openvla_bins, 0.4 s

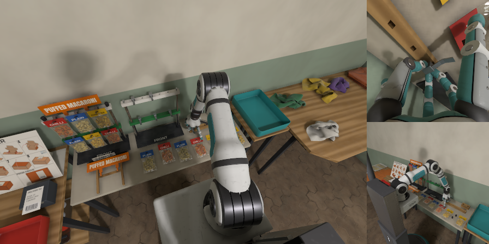R 60 39 1187, -9 49 87, -95 23 -23, 12, tips 0 -14 146, 105 -34 136, 6 13 146, -6 13 145, -102 -33 139. Base. Camera 1007, 0 -61 -79

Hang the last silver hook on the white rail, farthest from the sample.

128 124 122 128 128 128 51 128 130 124 126 129 130 127 126 125 129 126 125 129 128 129 128 128 128
